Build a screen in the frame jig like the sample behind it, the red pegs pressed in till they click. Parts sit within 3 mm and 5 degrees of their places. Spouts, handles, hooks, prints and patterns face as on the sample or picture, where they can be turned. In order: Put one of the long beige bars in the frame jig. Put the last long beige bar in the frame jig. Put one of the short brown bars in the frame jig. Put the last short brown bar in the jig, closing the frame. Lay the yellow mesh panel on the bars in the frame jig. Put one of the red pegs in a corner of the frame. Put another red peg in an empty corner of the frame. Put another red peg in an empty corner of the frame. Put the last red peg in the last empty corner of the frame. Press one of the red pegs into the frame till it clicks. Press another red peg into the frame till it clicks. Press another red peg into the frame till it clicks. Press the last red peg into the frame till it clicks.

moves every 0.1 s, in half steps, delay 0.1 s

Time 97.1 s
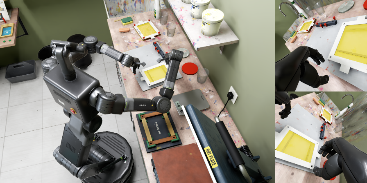C552 R541801541506600504478498598039t515520624i521574625m504574625r488574622l473576609e522792455 L484819550500600502472502404039t515480625i524427626m506426625r490459566l478461560e410772568

R500508510500498500500 L500502500500494500500
R503518524500496498500 L503506497500484500500e517494486
R508526535500492498500 L508508492500474500500e531486474
R515536546501490498500 L514512489502468500500e541490464
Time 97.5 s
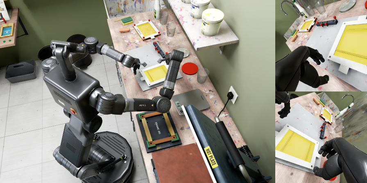C552 R542803543507600504477497597039t515520624i521574625m504574625r488574622l473576609e521793456 L485820550500600502477502403039t515480625i524427626m506426625r490459566l478461560e412772567

R518540551501490498500 L517516486502464500500
R518546553501490498500 L517518486500460500500
R517548556501490498500 L518518488500460498500
R517552556501490498500 L516518488500460498500e540506450
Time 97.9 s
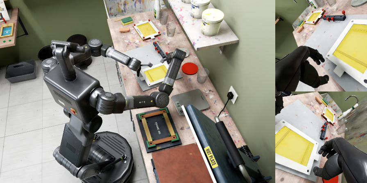C552 R546812553507600505470497595039t515520624i521574625m504574625r488574622l473576609e519792465 L489823547499600502501502400039t515480625i524427626m506426625r490459566l478461560e419772559

R517552556501490498500 L516518488502462500500e539496448
R518546549501490496500 L514516489502464500500e535496449
R514544544501492496500 L512516489502468500500
R510538533501494498500 L508514492500476500500
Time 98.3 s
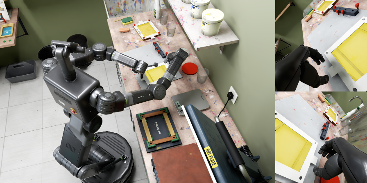C552 R549821562507600506465497593039t515520624i521574625m504574625r488574622l472576609e514788477 L492827546499600502524503403039t515480625i524427626m506426625r490459566l478461560e427773549

R504532519 L504512493500484500500
R500522510 L500506498
R499514502500500498500 L498504499
hold
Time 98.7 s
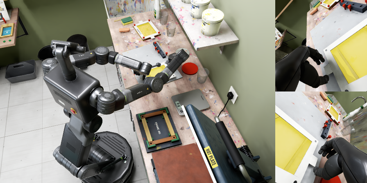C552 R552830569508599507461497592039t515520624i521574625m504574625r488574622l473576609e511783486 L494830544498600502539503408039t515480625i524427626m506426625r490459566l478461560e430775543

hold
hold
R495498497
hold
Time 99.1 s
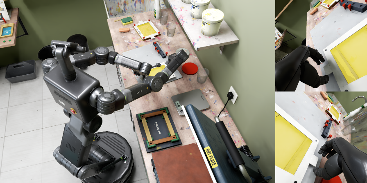C552 R552830569509599506461497592039t515520624i521574625m504574625r488574622l473576609e510782486 L494831544499600503539503408039t515480625i524427626m506426625r490459566l478461560e430775543

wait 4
R496496499 L496496499
hold
hold
hold
R494504499 L496508501
R494514499 L496518501
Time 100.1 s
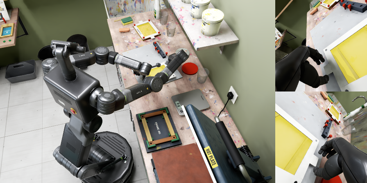C552 R552831569509599506461497592039t515520624i521574625m504574625r488574622l473576609e511783486 L494830544499600503539503408039t515480625i524427626m506426625r490459566l478461560e430775543

R494524499500498500500 L496526501
R496522499 L498522500
R496516499 L498518499
R496510499 L498512499
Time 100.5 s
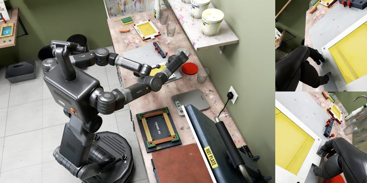C552 R552835569508599506460497592039t515520624i521574625m504574625r488574622l473576609e509783487 L494835544498600503539503408039t515480625i524427626m506426625r490459566l478461560e430777543

hold
hold
hold
Rt500504500i500496500m500495500r500495500l500495500 Lt500494500i500506500m500505500
hold
